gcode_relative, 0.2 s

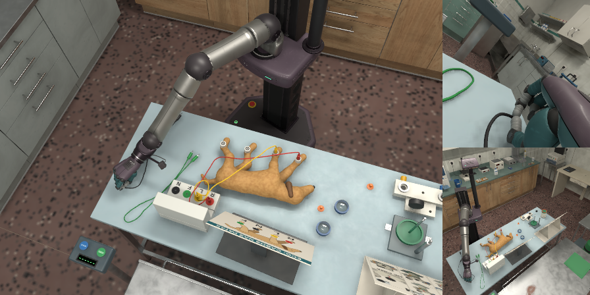R 855 -114 31, 50 -10 -86, 86 -4 50, 0, tips 17 38 106, 20 50 108, 7 45 63, -10 43 56, -22 42 51. Camera 1026 688 1547, -32 -35 -88, -64 77 -7

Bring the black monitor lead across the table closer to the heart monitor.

G91 G1 X0.1 Y-0.1 Z0.4 A0.0 B0.0 C0.0 S12.8
M100 (thumb) -0.9 -16.7 2.4
M100 (index) -2.4 19.5 2.0
M100 (middle) -0.5 -1.5 5.8
M100 (ring) 0.1 -1.2 5.3
M100 (little) 0.8 -2.1 5.0
